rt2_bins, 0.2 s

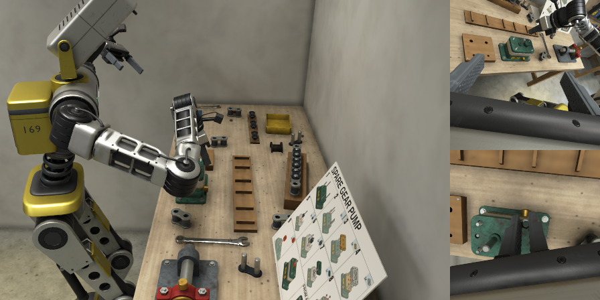R 426 -68 139, 32 3 -95, 7 -100 -1, 12. L 220 272 350, 54 -70 -47, -59 -71 37, 110. Base. Camera 169 -1272 826, 23 85 -47, 97 -24 2

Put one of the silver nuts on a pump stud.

0 129 165 125 127 124 149 255 128 128 128 128 128 128 0 128 128 128
